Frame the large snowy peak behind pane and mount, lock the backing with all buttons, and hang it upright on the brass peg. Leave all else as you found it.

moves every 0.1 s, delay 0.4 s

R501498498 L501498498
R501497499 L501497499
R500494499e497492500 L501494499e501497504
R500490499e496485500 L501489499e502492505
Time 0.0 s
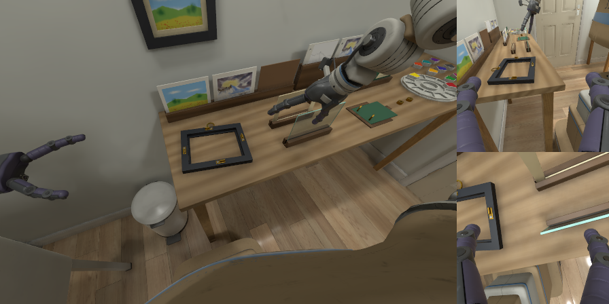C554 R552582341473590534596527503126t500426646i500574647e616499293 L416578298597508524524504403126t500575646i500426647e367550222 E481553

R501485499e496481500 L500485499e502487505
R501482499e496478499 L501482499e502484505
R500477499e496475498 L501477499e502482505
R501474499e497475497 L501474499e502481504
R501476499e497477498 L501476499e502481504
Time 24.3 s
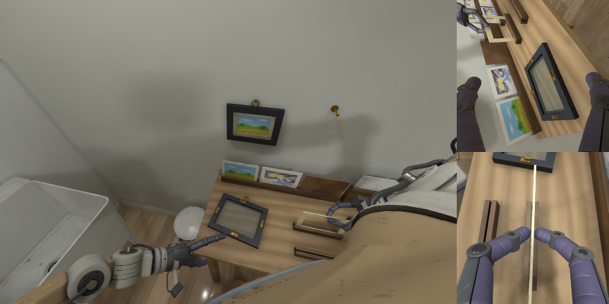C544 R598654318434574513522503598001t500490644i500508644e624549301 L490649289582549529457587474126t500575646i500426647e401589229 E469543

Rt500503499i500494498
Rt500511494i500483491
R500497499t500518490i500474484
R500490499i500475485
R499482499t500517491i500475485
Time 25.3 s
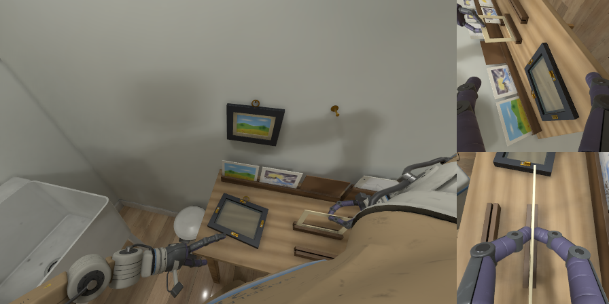C544 R598649318434574513522502598000t500493644i500506644e624544301 L490649289582549529457587474126t500575646i500426647e401589229 E469543

R452495511504503498500
R445498513505504497500
R442499513505504497500
R443499512505504498500
R443499513505505498500
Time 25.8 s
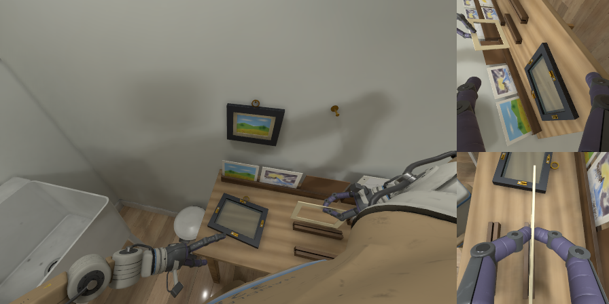C544 R587640321436575518525499597000t500493644i500506644e624531300 L490649289582549529457587474126t500575646i500426647e401589229 E469543

R442500514505505497500
R443500514505505497500
R442499514505505497500
R444499513505504497500
R447501512505504497500e473547518
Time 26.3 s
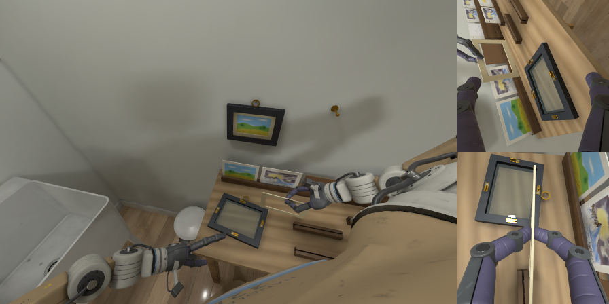C544 R555640329442576530533489594000t500493644i500506644e624536302 L490649289582549529457587474126t500575646i500426647e402589229 E469543

R454504511505504498500
R470511507503503499500
R489516502
R498511499501500499500
R501503498
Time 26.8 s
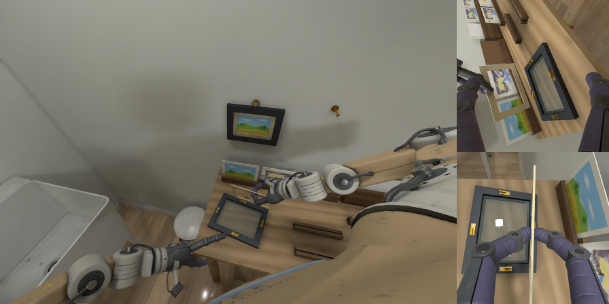C544 R525641337448575541540478589000t500493644i500506644e615560309 L490649289582549529457587474126t500575646i500426647e402589229 E469543

hold
hold
R499498499497499502500
R499499499494497504500
R500504500495498503500
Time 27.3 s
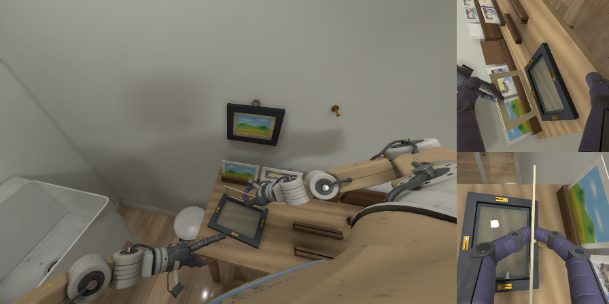C544 R520647339450575543541476588000t500493644i500506644e609570311 L490649289582549529457587474126t500575646i500426647e402589229 E469543

R501508500
R500509499
R500507500
R499503500
R498500501
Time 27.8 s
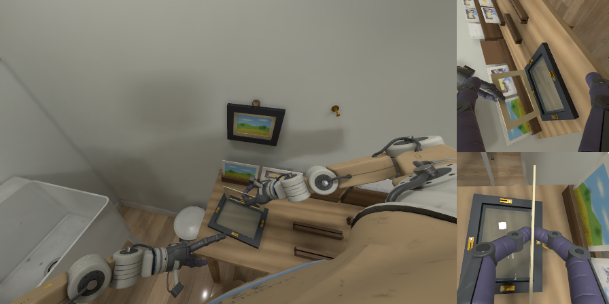C544 R519649339446575538540483590000t500493644i500506644e609569312 L490649289582549529457587474126t500575646i500426647e402589229 E469543

R497498502
R497498502
R499501501501499501500
R502503499501499502500
R504504497501500503500
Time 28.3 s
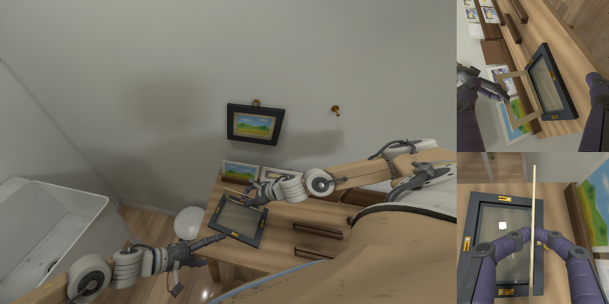C544 R519652340446576537539483590000t500493644i500506644e608571312 L490649289582549529457587474126t500575646i500426647e402589229 E469543

R504504497502500503500t500513493i500481490
R502501498t500505498i500493497
Rt500499500i500501500
Rt500497500i500503500
hold
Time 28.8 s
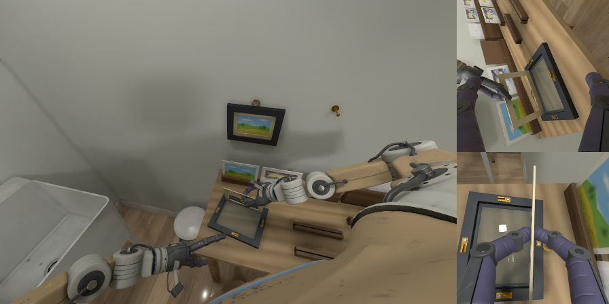C544 R520653340443573538539483590000t500493644i500506644e608572311 L490649289582549529457587474126t500575646i500426647e402589229 E469543

hold
R498499498t500495500i500506500
R491502493t500482501i500519501
R483506487t500482502i500519502
R482512481t500486501i500515501
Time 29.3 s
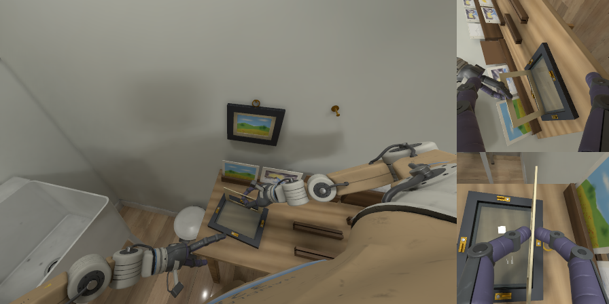C544 R520654340443572539539483590003t500489644i500509645e609572310 L490649289582549529457587474126t500575646i500426647e402589229 E469543

R485517477i500508501
R488520476t500497500e487521494
R491522479
R493523483
R495523486
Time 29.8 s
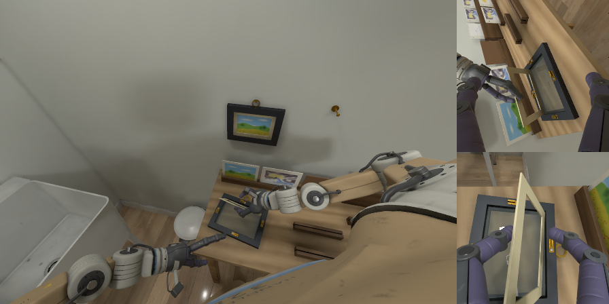C544 R514658334443572538539483590040t500471646i500528646e605578309 L490649289582549529457587474126t500575646i500426647e402589229 E469543

R497520491
R498517494
R497511492
R495504488
R495501487
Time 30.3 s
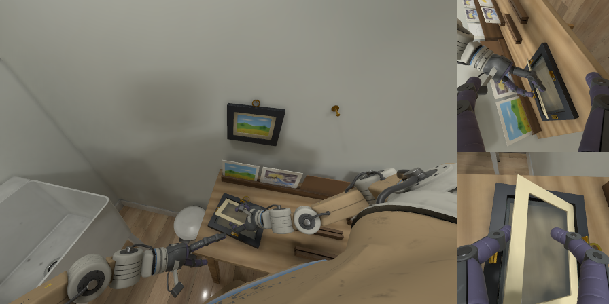C544 R510671326443572539539483590044t500469646i500530647e599589305 L490649289582549529457587474126t500575646i500426647e402589229 E469543

R497502490
R500501499
R502500506
R504499509
R504498509
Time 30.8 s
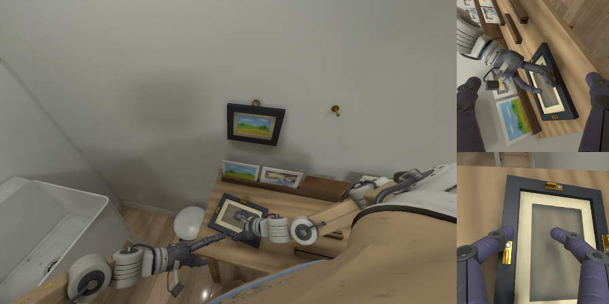C544 R508676321443572539539483590044t500469646i500530647e596594301 L490649289582549529457587474126t500575646i500426647e402589229 E469543

R502492504500499500500
R500485499
R498478495
R497475493e505491506
R498484494
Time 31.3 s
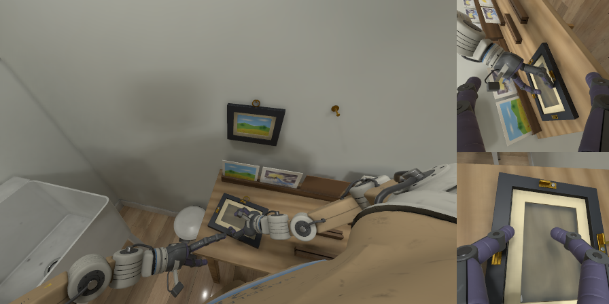C544 R509676325443573538539483590044t500469646i500530647e596593302 L490649289582549529457587474126t500575646i500426647e402589229 E469543

hold
hold
hold
R507492504499500498500t500505500i500495500
R516485509498500495500
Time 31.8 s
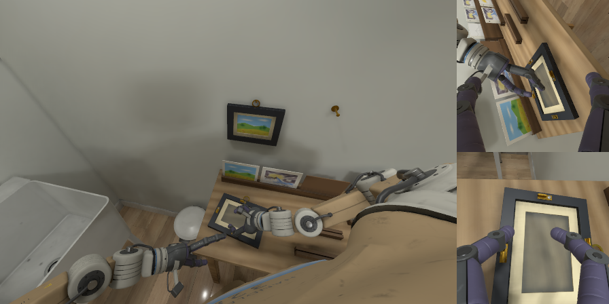C544 R508667323443573538539483591044t500469646i500530647e599589304 L490649289582549529457587474126t500575646i500426647e402589229 E469543

R525478515498499492500t500505500i500495500
R530473520497498491500t500505500i500495500
R534470523496498489500t500505500i500495500
R537468525495498488500t500505499i500492498
R538469525495498488500t500501500i500499500
R539471526495498488500t500501500i500500501
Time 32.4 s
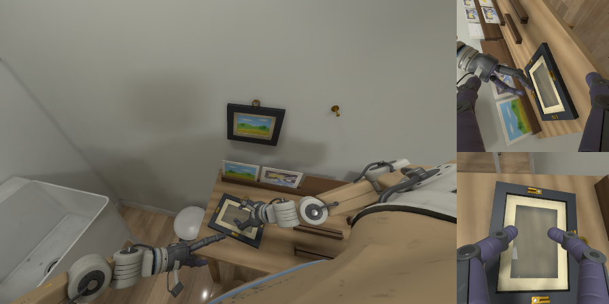C544 R515662327448577536537482591035t500474646i500526647e604581308 L490649289582549529457587474126t500575646i500426647e402589229 E469543

R541474529496499488500i500502501
R540479531496499488500
R540485535496499489500
R539491537496499490500
R535496536497499491500
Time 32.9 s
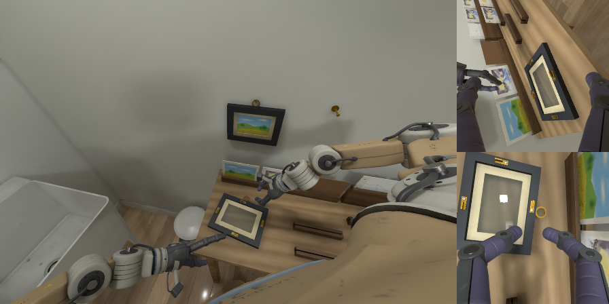C544 R536646341463589528529482594025t500478646i500521646e612559314 L490649289582549529457587474126t500575646i500426647e402589229 E469543

R531500533497499492500
R524500525498499494500
R515499516499499496500e491500508
R508499507
hold
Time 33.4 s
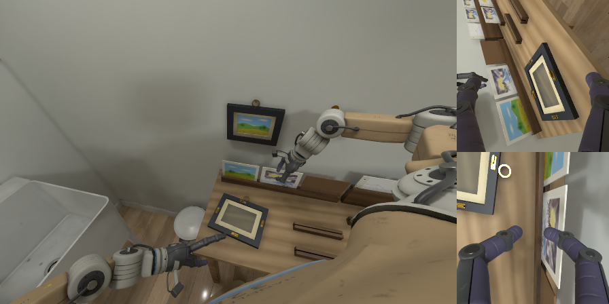C544 R557640361480596521524484596026t500479646i500521647e612553315 L490649289582549529457587474126t500575646i500426647e402589228 E469543

hold
R499498499
R499500500t500504500i500495500
R500508500
R501516501t500505500i500495500
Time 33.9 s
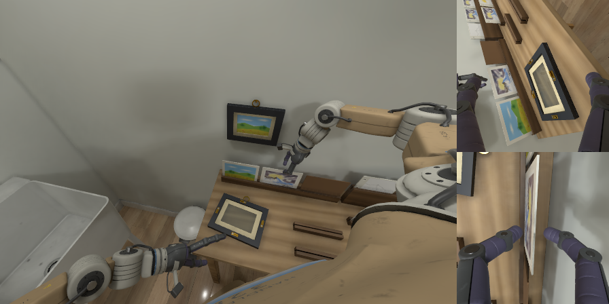C545 R565641369486597518521485597026t500479646i500521647e609554318 L490649289582549529457587474126t500575646i500426647e402589228 E469543

R502519501i500496499
R501517501t500508497i500488495
R500510500501499499500t500504500i500495500
Rt500503501
R500498498t500501502i500500503
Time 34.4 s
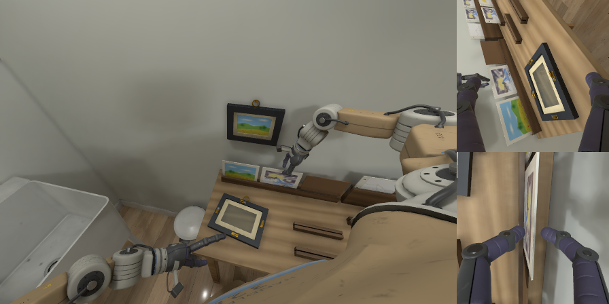C545 R566645370486597518522485596017t500483646i500517647e608556318 L490649289582549529457587474126t500575646i500426647e402589228 E469543

Rt500503501i500497501
Rt500505500i500495500
R500497498t500506500i500494500
R500490498t500505497i500492496
R499482498t500512493i500480489
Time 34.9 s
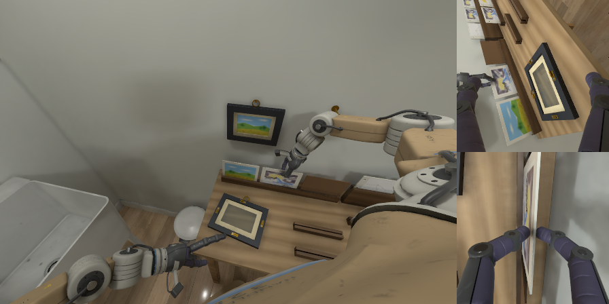C545 R566651371487597519521484597006t500489646i500511647e606558319 L490649289582549529457587474126t500575646i500426647e402589228 E469543

R499474498t500519488i500470481
R499471498t500520489i500471482
R496475494500496500500
R492481487501491498500
R484487476503482496500
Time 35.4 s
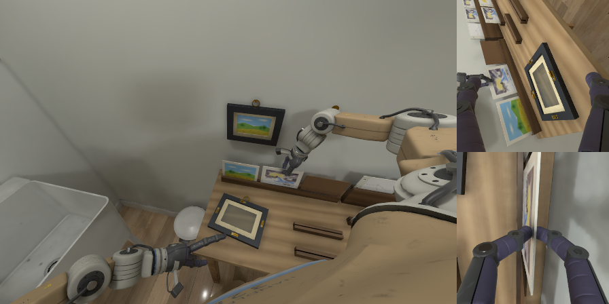C545 R566647370487597519521484597000t500492646i500507646e607556318 L490649289582549529457587474126t500575646i500426647e402589228 E469543

R477494466503473495500
R472498462503466493500
R471500464503463492500
R471500471501461492500
R472499478499460491500e475506518
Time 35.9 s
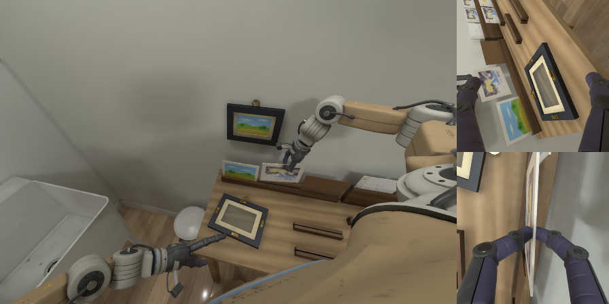C545 R562636365486597519506481598000t500493645i500506646e610552317 L490649289582549529457587474126t500575646i500426647e402589228 E469543

R472499482499460491500e468498522
R473498484499460491500e466493522
R473498484499460490500e463489522
R474499484499459490500e459484521
R474499483498459492500e459479518
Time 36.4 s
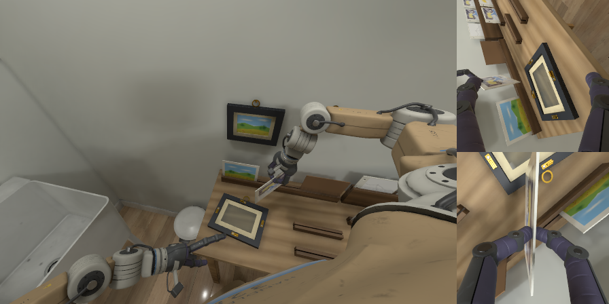C544 R547636348489598514437482576000t500493645i500506646e603555322 L490649289582549529457587474126t500575646i500426647e402589229 E469543

R475500483497460495500e462480513
R476501482495461497500e468486509
R477502480493462499500
R478502480492463500500
R478502480491463501500
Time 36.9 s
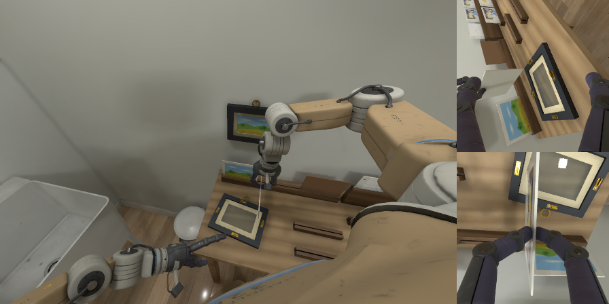C545 R533637340498600507400497509000t500493645i500506646e583548333 L490649289582549529457587474126t500575646i500426647e402589228 E469543

R478503479490464502500
R478503480491465502500
R480505482492468502500
R484508485494474501500e470503499
R490513491496484501500
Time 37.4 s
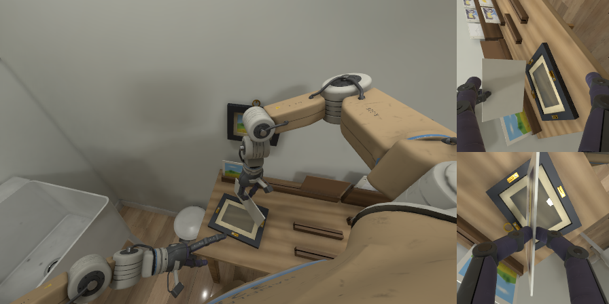C545 R520638330500600493420496440000t500493645i500506646e568545336 L490649289582549529457587474126t500575646i500426647e402589228 E469543

R497515496499494500500
R501510498
R501502499
hold
hold
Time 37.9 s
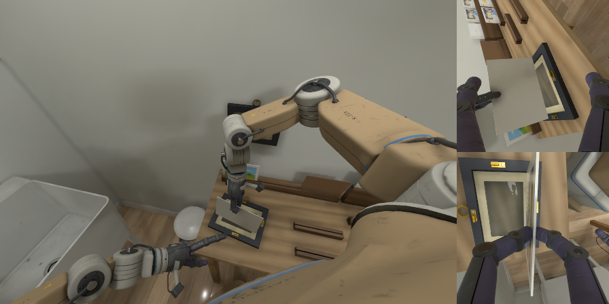C544 R511643321505598480460484410000t500493645i500506646e555547336 L491649289582549529457587474126t500575646i500426647e402589228 E469543

R498505500497500501500
R497511500495499501500
R497511499496499501500
R499507498
R501503496
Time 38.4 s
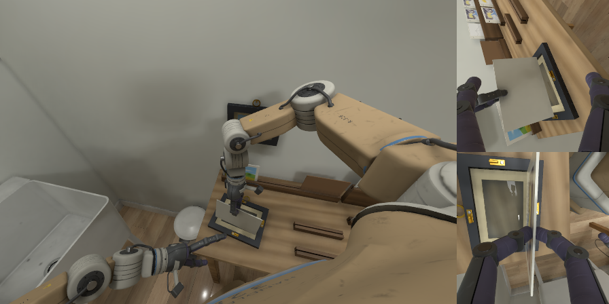C545 R511646321505598480461484409000t500493645i500506646e553549336 L491649289582549529457587474126t500575646i500426647e402589228 E469543

R502500495
R503498495
R503498496
R501500498499500498500
R498502499499500497500
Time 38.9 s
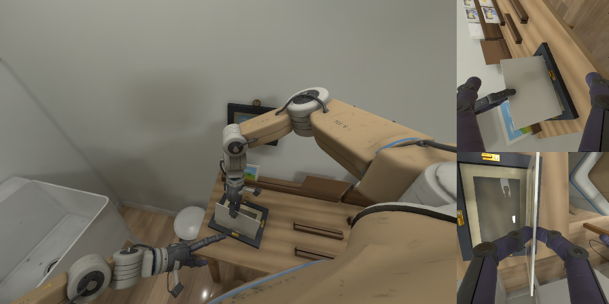C545 R510651321504597475462478410000t500493645i500506646e552553335 L491649289582549529457587474126t500575646i500426647e402589228 E469543

R496502499499500497500
R496502500499500497500t500514493i500477488
Rt500505498i500492497
Rt500499500i500501500
Rt500497500i500503500
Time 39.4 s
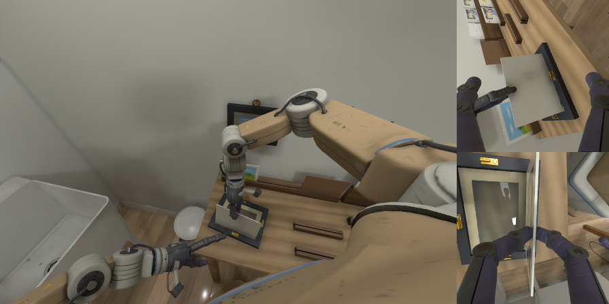C545 R510652320506596474462478410000t500493645i500506646e551553335 L491649289582549529457587474126t500575646i500426647e402589228 E469543

Rt500495500i500505500
Rt500494500i500506500
Rt500496500
Ri500503500
R502499499t500494500i500506500
